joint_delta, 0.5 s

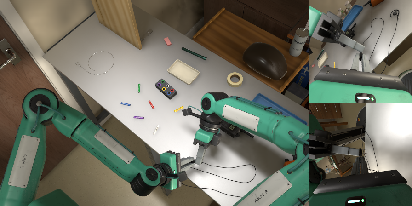R joints -49 131 34 113 148 -83 -31, 394 -270 88, -64 25 -72, 64 -33 -69, 4. L joints 106 -6 -106 120 -142 63 -133, 389 -238 83, 50 -61 -61, -78 -2 -62, 9. Torso joints 579. Camera 19 -267 1149, 49 13 -86, 6 -99 -12

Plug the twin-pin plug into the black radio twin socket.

R503502503491504491498515 L500500500500499500501491
